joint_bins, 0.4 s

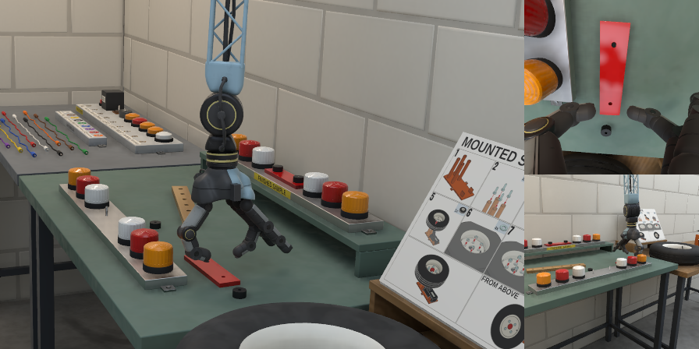R joints 26 78 -4 104 12 -4 -27, 502 -288 894, -2 -9 -100, 98 -21 0, 48, tips 0 -37 159, 30 125 156, 0 34 161, -30 125 157. Torso joints 932. Camera -478 -1518 1448, 64 73 -24, 76 -65 5

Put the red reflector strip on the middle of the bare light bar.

128 139 128 118 128 127 129 81 128 128 128 128 128 128 128 128 128 128 128 128 128
